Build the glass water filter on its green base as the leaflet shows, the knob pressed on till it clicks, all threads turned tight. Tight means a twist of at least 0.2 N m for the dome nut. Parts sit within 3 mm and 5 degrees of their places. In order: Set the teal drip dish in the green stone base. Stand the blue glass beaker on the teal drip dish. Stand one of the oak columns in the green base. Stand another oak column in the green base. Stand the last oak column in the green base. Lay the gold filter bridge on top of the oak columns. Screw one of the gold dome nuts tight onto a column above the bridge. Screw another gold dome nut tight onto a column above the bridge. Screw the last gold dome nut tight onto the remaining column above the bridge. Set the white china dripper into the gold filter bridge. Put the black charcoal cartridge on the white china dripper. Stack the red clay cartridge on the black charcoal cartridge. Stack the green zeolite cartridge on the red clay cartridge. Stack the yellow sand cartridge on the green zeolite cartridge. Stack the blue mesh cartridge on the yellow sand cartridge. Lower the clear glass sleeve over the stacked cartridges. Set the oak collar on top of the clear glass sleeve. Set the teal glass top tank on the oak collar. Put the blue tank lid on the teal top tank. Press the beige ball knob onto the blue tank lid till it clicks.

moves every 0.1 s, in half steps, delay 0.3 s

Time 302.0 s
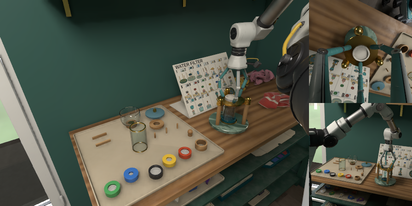C528 R585606456500600500407500463070t500459699i537521699m464521699e607473391

R423452433500460500500
R410480421500458500500i509505502
R401500415500458500500t500498500m497502500
R401510415500458500500
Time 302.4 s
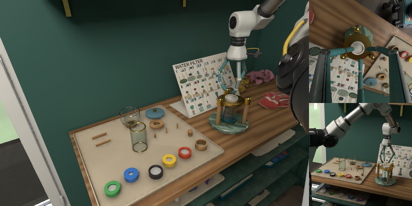C528 R581594453500600500413500451047t500469698i525515697m475514698e607466384

R401518415500458500500e476500515
R403524413499458502500e477506525
R404530414499458502500e484522535
R404532414499458502500e477524541
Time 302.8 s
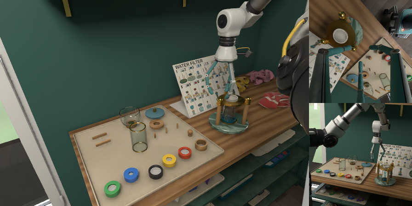C528 R565593438500600501428501430066t500460700i534520700m466520700e603461381

R403532416499458502500e462524544
R405532417500458500500e445518544
R403532416500460500500
R404534414500460500500
